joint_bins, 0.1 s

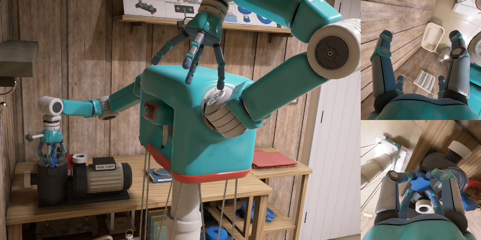R joints 27 55 -25 107 62 -102 145, 409 -366 207, -1 0 -100, -31 -95 0, 30, tips 0 -23 122, 22 0 122, 0 21 121, -21 0 121. L joints 47 124 25 131 -38 105 -62, 177 329 633, 40 14 -91, -43 -84 -32, 126, tips 0 73 123, 73 0 123, 0 -73 123, -73 0 123. Torso joints 657. Base. Camera 485 1003 709, -39 -89 -23, -92 39 6

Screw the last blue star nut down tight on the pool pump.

128 128 128 128 128 128 127 36 128 123 130 135 128 130 128 134 130 122 128 130 128 128 128 128 128 128 128 255 128 128 128 128 128 128 128 128 128 128 128 128 128 128 128 128
